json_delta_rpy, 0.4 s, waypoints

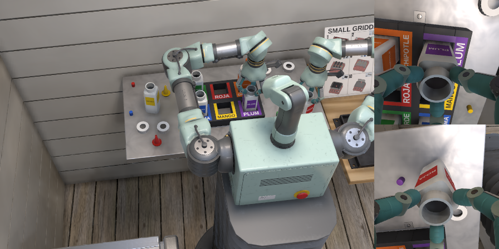R 384 -225 140, 0 0 -100, -81 58 0, 42, tips 0 -29 146, 26 15 146, -25 15 146. L 434 -18 144, 0 0 -100, -80 -60 0, 35, tips 0 25 146, 22 -13 146, -23 -13 146. Base. Camera -661 318 1497, 58 -5 -81, -11 -99 -2

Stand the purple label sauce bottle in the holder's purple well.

{"right": {"position": {"x": 0.4, "y": 0.1, "z": -0.4}, "rotation": {"roll": 0.1, "pitch": 0.1, "yaw": -0.6}, "grip": 0.14, "thumb": {"thumb_x": 0.0, "thumb_y": 5.4, "thumb_z": 0.0}, "index": {"index_x": -5.0, "index_y": -3.1, "index_z": 0.0}, "middle": {"middle_x": 6.2, "middle_y": -3.6, "middle_z": 0.1}}, "left": {"position": {"x": -1.9, "y": 10.7, "z": 20.6}, "rotation": {"roll": 0.0, "pitch": 0.2, "yaw": -0.1}, "grip": 0.35, "thumb": {"thumb_x": 0.0, "thumb_y": 7.5, "thumb_z": -0.1}, "index": {"index_x": 6.7, "index_y": -4.4, "index_z": 0.0}, "middle": {"middle_x": -6.1, "middle_y": -3.3, "middle_z": -0.1}}, "base": {"forward": 0.0, "left": 0.1, "turn_left": 0.0}}
